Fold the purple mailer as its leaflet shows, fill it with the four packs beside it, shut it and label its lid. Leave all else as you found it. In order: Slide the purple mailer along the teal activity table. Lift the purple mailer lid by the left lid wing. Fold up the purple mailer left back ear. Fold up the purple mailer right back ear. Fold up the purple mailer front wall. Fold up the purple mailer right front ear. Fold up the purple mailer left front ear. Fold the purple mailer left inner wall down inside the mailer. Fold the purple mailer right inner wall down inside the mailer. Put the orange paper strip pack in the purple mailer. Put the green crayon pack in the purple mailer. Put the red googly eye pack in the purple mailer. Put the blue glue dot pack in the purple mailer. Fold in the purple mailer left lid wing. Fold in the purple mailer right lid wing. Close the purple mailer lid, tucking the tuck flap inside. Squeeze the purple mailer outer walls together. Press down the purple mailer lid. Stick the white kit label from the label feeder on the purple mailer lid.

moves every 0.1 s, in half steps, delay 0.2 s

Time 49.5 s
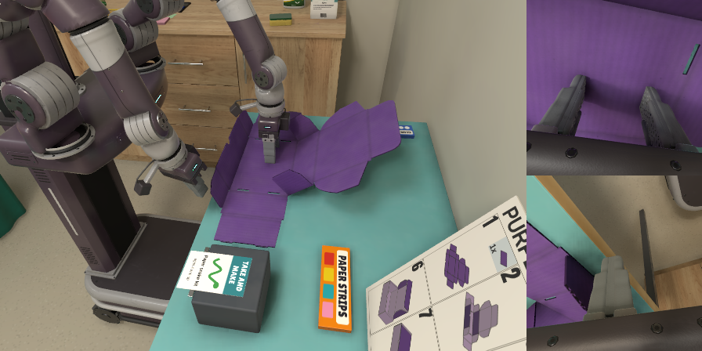C541 R458644400528594521415514551000e416527396 L499650442501600500519500598060e463537463

R536504485500498500500 L497520503
R567506473500496500500 L497518503
R575500476
R567490488
R563486503502500507500
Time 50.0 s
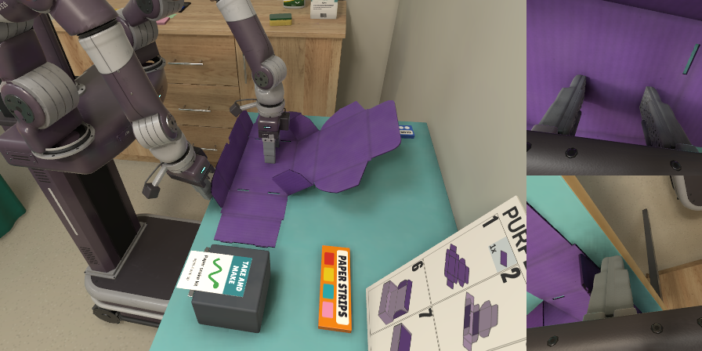C541 R465645397527594521414514550000e421528394 L499650442501600500519500598060e463537463

R560486516503500515500
R552490531502500520500
R542492543502502520500
R525490552502502520500
R508488556500500518500
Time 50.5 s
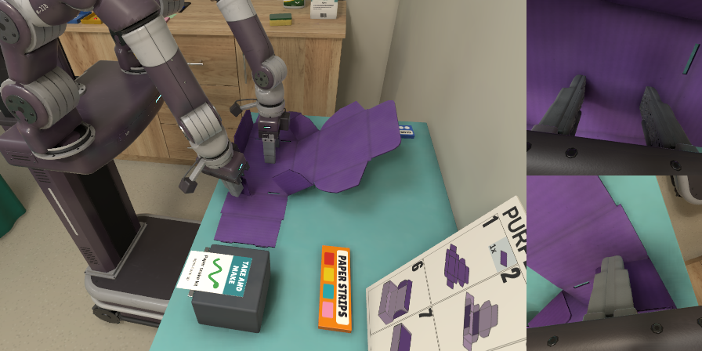C541 R480642399518596523413504549000e436527394 L499650442501600500520500598060e463537463

R492492556500500518500
R484500554499502517500
R480506546500500513500
R478510536499500507500
R477512525
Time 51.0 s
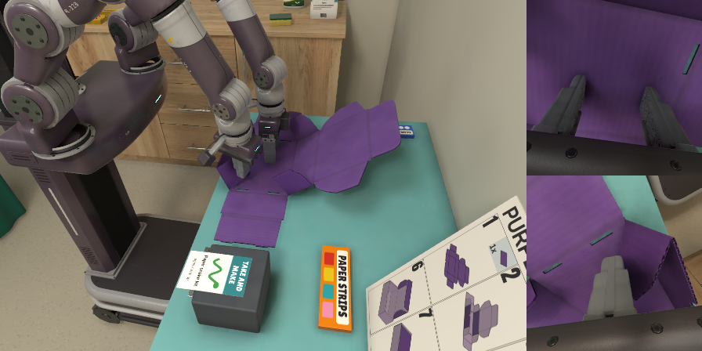C541 R481640413501598522414489550000e442527403 L499650442501600500520500598060e463537463

R479512519500500503500
R487508510
R500500500
R523486482501500498500
R541472464 L497516503
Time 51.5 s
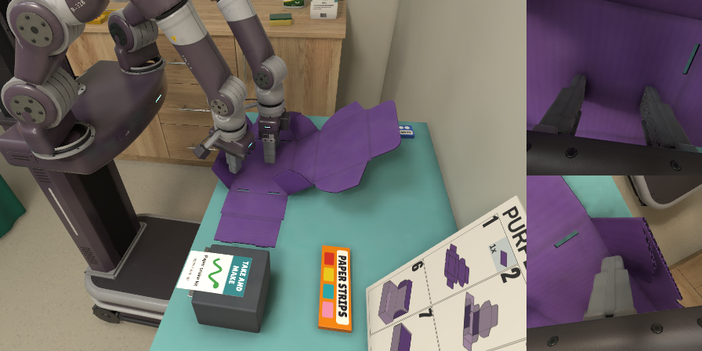C541 R476643419497598521415486550000e442528406 L499650442501600500520500598060e463537463

R539464450502500494500 L497504503
R525460442502500488500 L496492505
R506448443502500486500 L496474505
R494434451500506487500 L495454503498504499500
R507432480495534496500 L491428511496524492500
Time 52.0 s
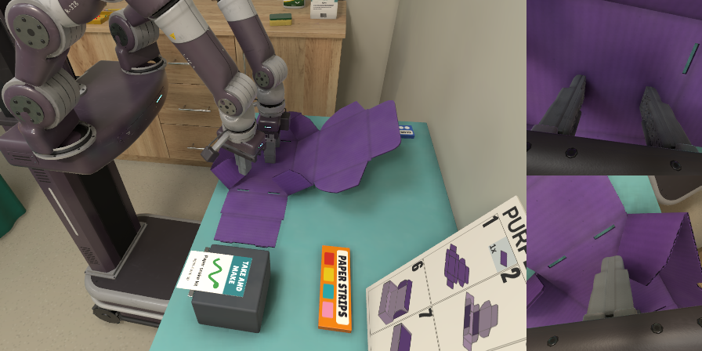C541 R484636410501597523414489550000e440526400 L499650442500600500520500598060e463536463

R528442513491564508500 L484410523495546488500
R547466547488578514500 L479402535494558485500
R550494568487582515540 L474410544493562484500
R544522566488582514540 L463442563493562484500
R533540554490582512540 L452474582493560484460
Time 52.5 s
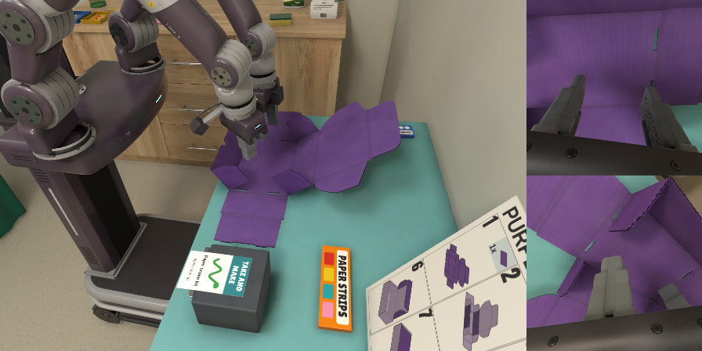C541 R489622407508598516439493579000e433518402 L496631446508600496546500589060e452521471

R519558534490578512521 L447494586494556485460
R509572520491574511500 L446500580494552485460
R505580509494554508500 L443508572495548488470
R501582506497526503500 L438516565496548486500
R499576502500508500500 L436528558496546486500
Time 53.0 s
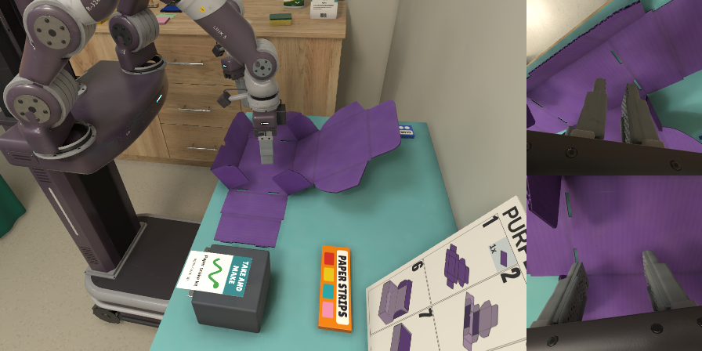C541 R497633419501600501506499600060e445529412 L485623465517597482584495554020e438509487

R497554500 L444550545497542487500
R496532499 L464570527498536490500
R498520499501500498500 L495586503499520494500
R498518499 L513582487
Re507512501 L513552487e511552493
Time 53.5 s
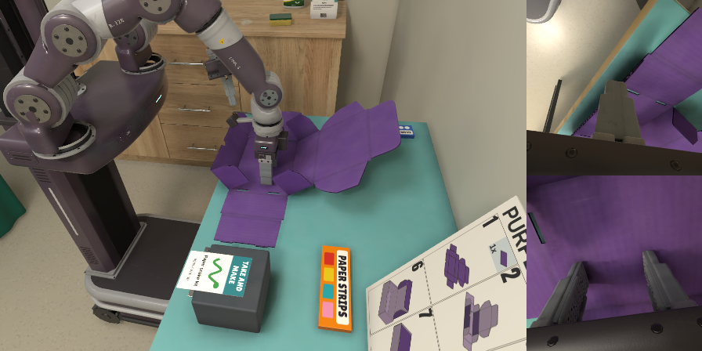C541 R497649420500600500518500598060e452539414 L471633478518594471597487518000e432516496

Le494520498
hold
L501498498500500500500
L510500498
L535504493
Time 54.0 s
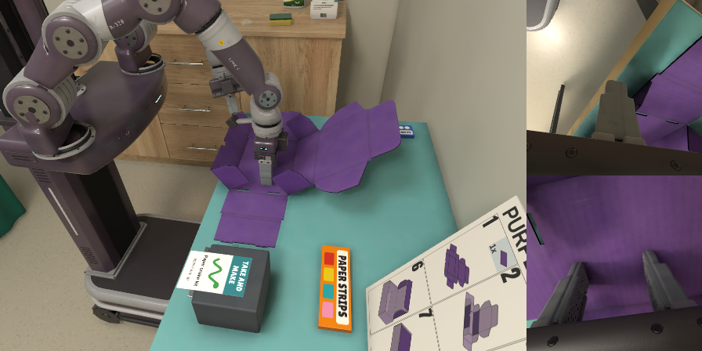C541 R497649420500600500518500598060e452539414 L473644476518594470598486515000e436526496

L557504488
L567502485
L564504483502500504500
L557498472503500513500
L542484459503500518500
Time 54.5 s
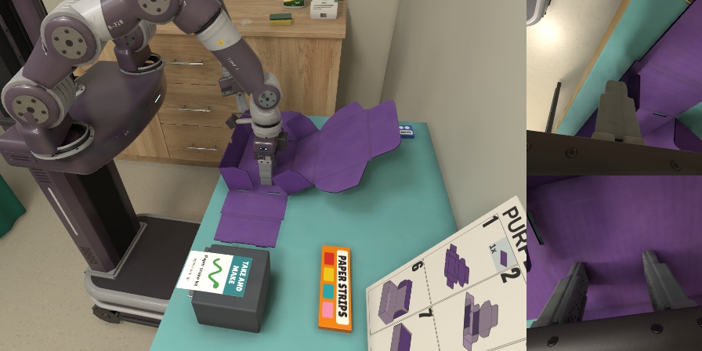C541 R497649420501600500518500598060e453540414 L481643474519593469598485515000e442526495

L522478448505500519500
L506480445506500521500
L491484445507498519500
L481490448509498518500
L470498452509498518500
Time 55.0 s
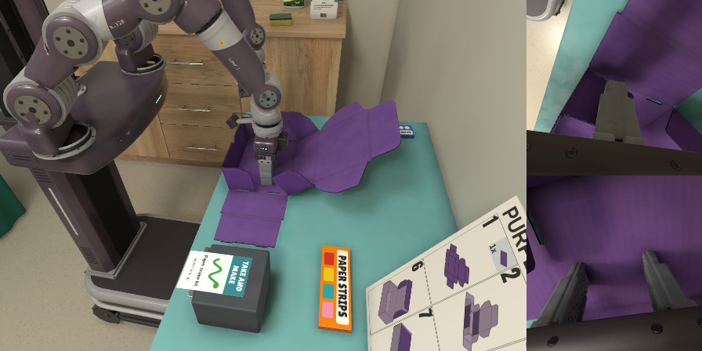C541 R497649420500600500518500598060e452539414 L490640464504596473599500514000e455524487

L465506458507500516500
L464514468504500511500
L470518477502500507500
L473520485
L479516491
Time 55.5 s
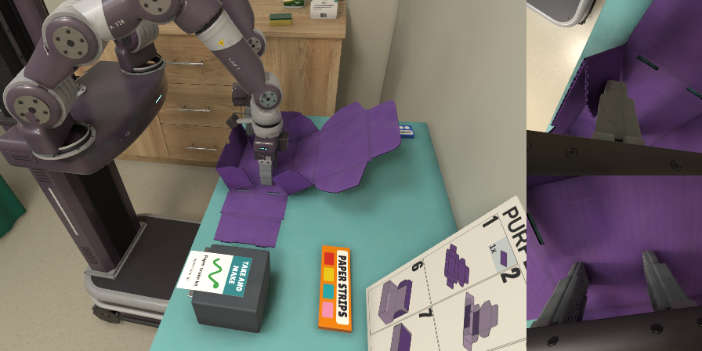C541 R497649420500600500518500598060e452539414 L483640452491598480598512515000e455525477

L488510495500500500500
L504498501
L528476510
L546458523496500499500
L543454536495500493500
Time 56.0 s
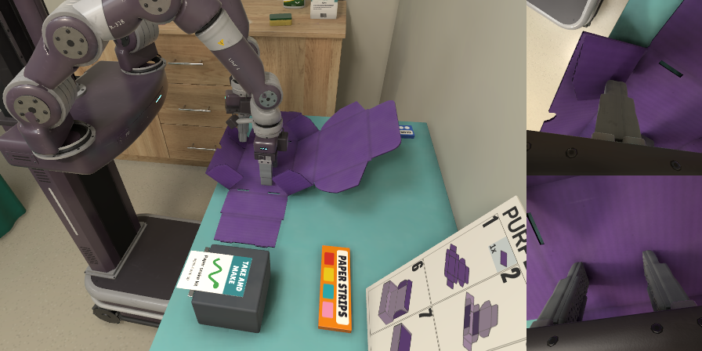C541 R497649420500600500518500598060e452539414 L479643450489598481598514515000e455526475

L531452547493500489500
L520442554495500488500
L524436546497506487540
L549442520508524494540
L576456493517540498540
